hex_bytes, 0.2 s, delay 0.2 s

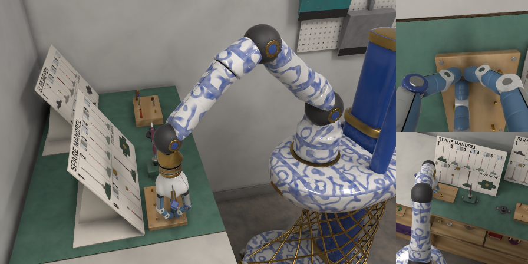R -80 760 720, 0 100 -1, -93 1 37, 5, tips 0 -10 146, 9 6 146, -10 5 146. Camera 797, -1 56 83, 100 2 0

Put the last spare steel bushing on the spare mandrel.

6E38DE6847FC8046DDFFF800800800800800800800800800
